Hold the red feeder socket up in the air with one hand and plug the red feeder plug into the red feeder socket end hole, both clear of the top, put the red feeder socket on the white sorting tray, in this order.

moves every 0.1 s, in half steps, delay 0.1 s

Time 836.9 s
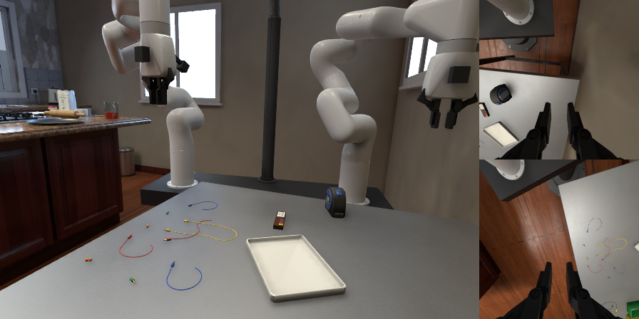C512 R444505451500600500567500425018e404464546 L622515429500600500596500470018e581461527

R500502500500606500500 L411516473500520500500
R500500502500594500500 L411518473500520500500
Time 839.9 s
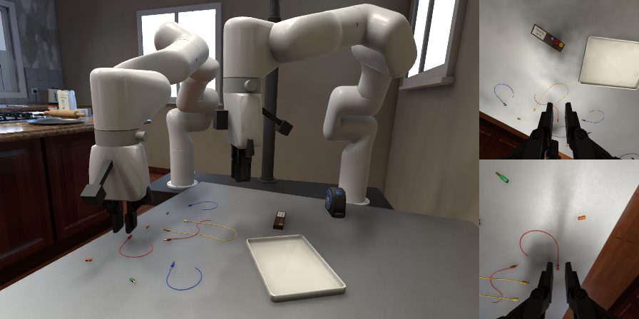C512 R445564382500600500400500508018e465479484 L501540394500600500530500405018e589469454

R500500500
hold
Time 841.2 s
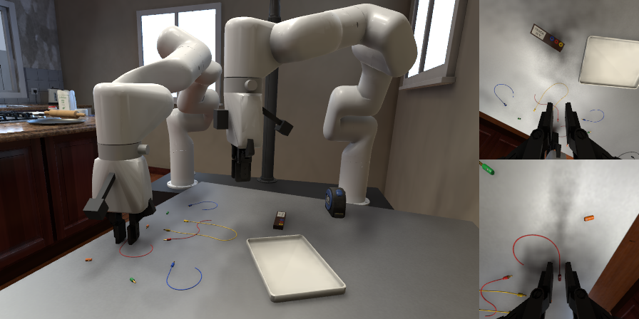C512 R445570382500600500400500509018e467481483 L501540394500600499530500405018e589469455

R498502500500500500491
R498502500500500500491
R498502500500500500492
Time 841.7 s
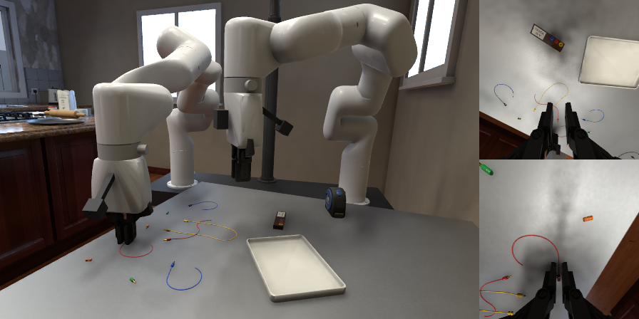C512 R445570382500600500400500509006e467481483 L501540394500600499530500405018e589469455

hold
hold
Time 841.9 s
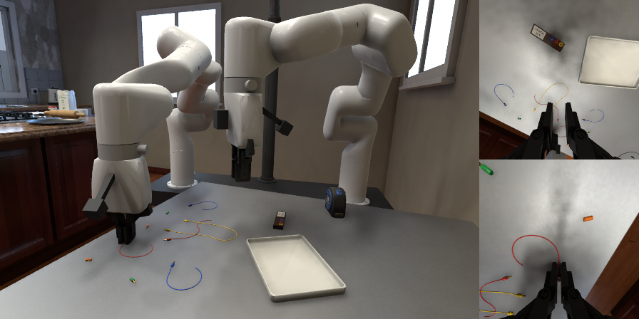C512 R445570382500600500400500509004e467481483 L501540394500600499530500405018e589469455

R500502500
R500500500 L498500500
R500496500 L494500499
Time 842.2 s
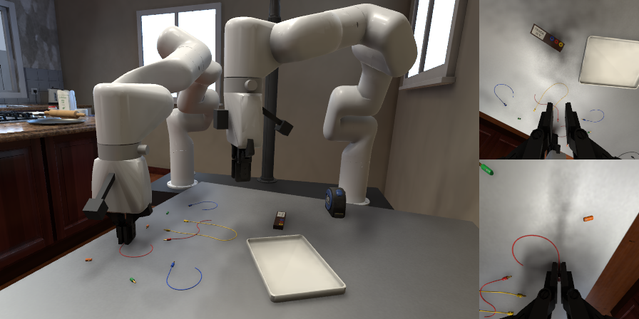C512 R445570382500600500400500509004e467481483 L501540394500600499530500405018e589469455

R500482502501500496500 L485502495
R498464502499500492500 L473506492e483522479
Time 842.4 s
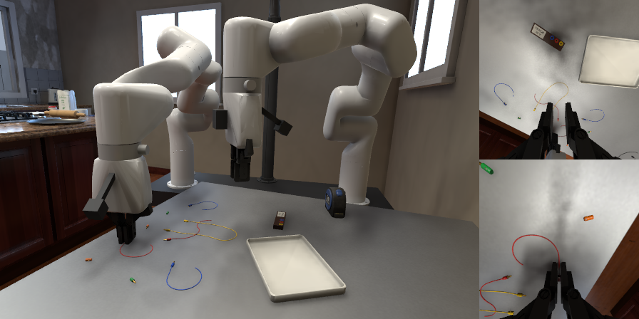C512 R445568382502600500400502509004e467481483 L499540393500600499530500405018e588469454

R493446503499500482500 L463514490
R491442509499498471500 L457524489498502500500
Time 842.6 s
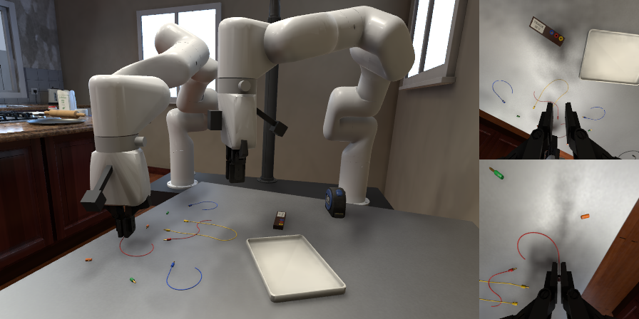C512 R445562382509600500401509508004e464478484 L495542392500600500530500405018e585472451

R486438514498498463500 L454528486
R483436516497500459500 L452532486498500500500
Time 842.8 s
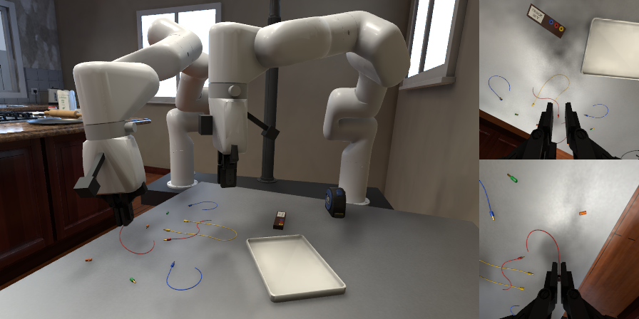C512 R444557383518598499402518507004e459475485 L491544391500600499529499404018e581476449

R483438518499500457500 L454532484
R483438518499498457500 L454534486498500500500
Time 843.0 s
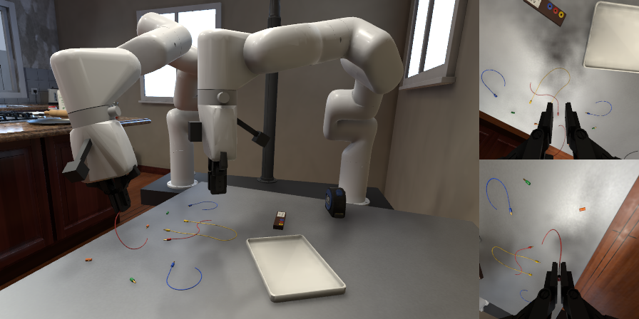C512 R442551385531595498405532507004e454472487 L487547390500600499530499404018e577480447

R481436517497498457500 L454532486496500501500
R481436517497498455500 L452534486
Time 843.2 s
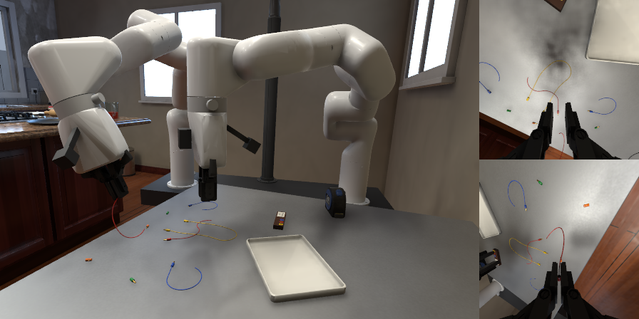C512 R439543387548588496412548506004e449471487 L481552388500600498530498404018e572484446

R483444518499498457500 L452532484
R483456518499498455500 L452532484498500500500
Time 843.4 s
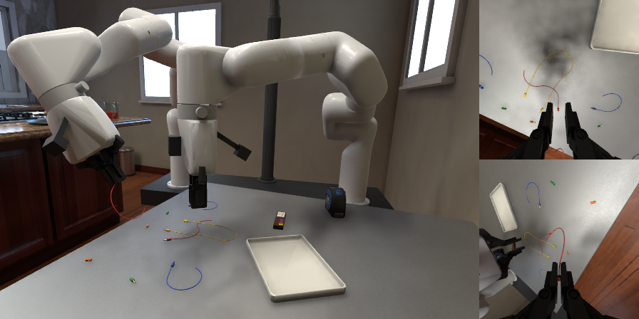C512 R438539389557582496418557505004e444470487 L477554387500600498530498405018e567489446

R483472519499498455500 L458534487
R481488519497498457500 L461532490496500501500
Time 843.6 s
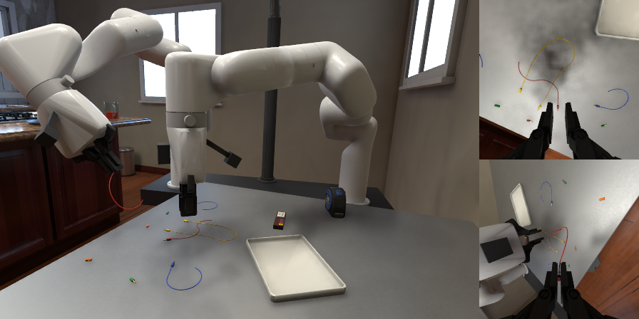C512 R437536391569573496427569505004e439471487 L473557385500600497530497405018e562495446

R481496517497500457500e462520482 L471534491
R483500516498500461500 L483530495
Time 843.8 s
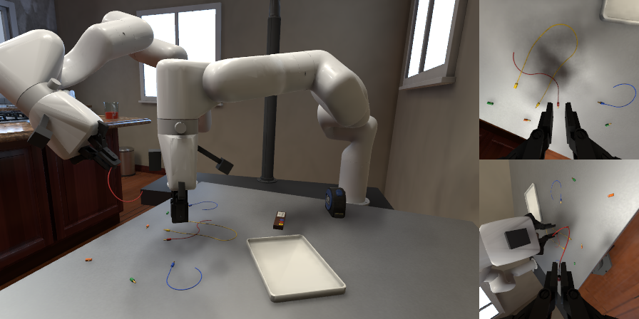C512 R435535393578562495438578503004e436473485 L470561385500600496530497405018e558499446

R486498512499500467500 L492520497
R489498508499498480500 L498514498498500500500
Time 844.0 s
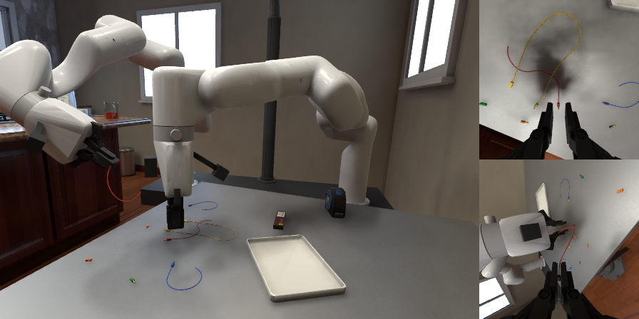C512 R433535394585552495448585503004e432475484 L468563384499600496530496405018e557501446

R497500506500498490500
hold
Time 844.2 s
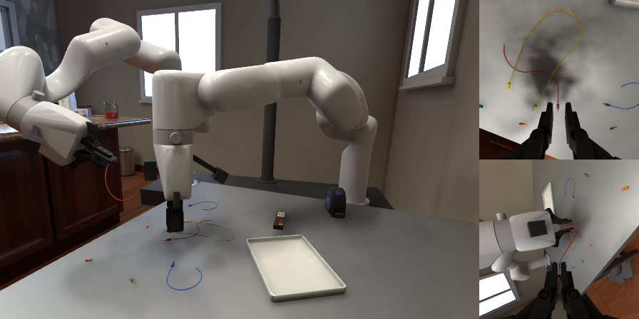C512 R433535394587549496451587502004e431476483 L468564384500600495530496405018e557501446

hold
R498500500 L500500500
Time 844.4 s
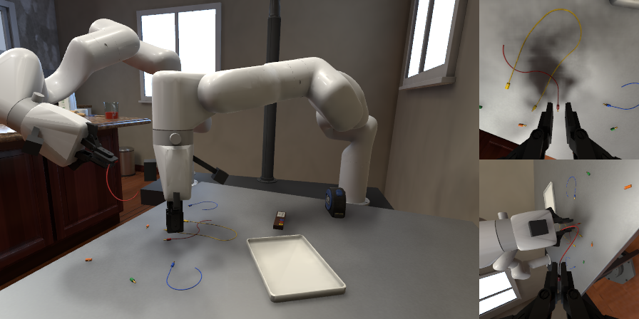C512 R433535394587548496452587502004e431476483 L468564384500600495530496405018e557501446

hold
hold
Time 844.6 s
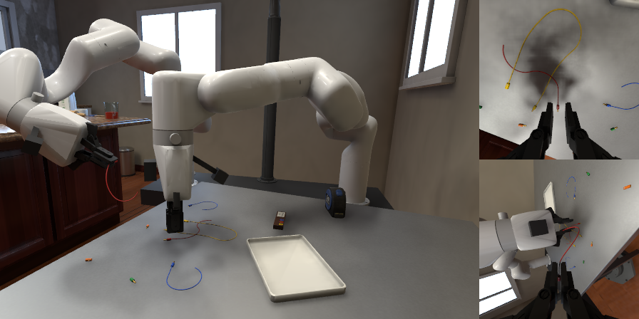C512 R432535394587549496452587502004e431476483 L468564384500600495530496405018e557501446

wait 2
L500504500
L500508502
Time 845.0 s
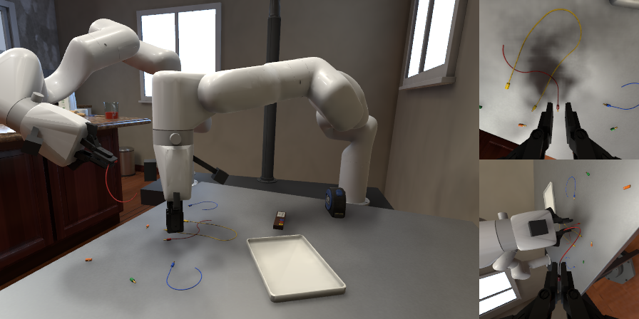C512 R432535394587549496451587502004e431476483 L468564384499600495530496405018e558501446

L502518502502502500500
L502524502
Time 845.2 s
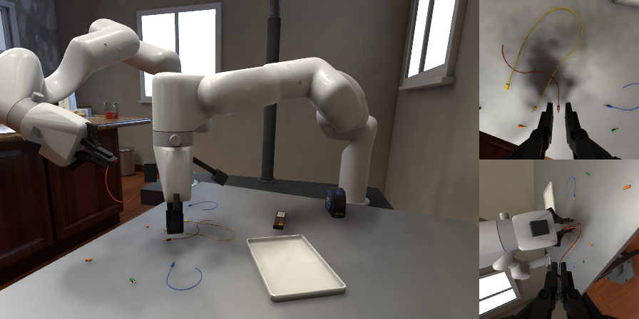C512 R432535394587549496451587502004e431476483 L468566385499600496529496404018e558501446

L502524500
L500518500
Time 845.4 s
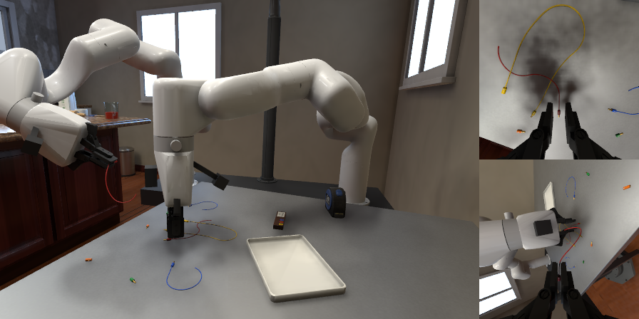C512 R432535394587549496451587502004e431476483 L469568385499600496529496404018e558501446

L500510498
L500506498
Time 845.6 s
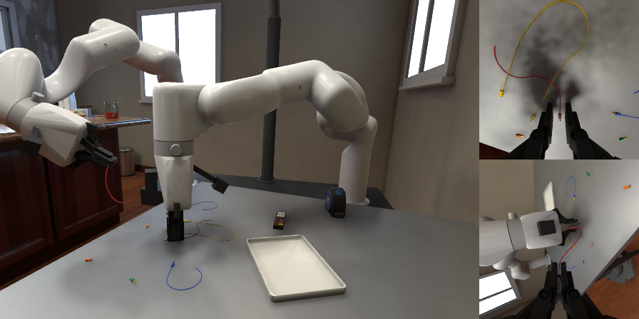C512 R432535394587549496451587502004e431476483 L469570384499600496529496404018e558502445

hold
hold
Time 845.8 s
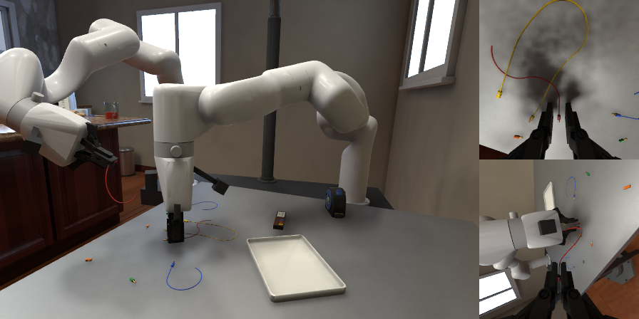C512 R432535394587549496451587502004e431476483 L468570384499600496529496404018e558502445

L500500500504500501500
L500502500508500499500
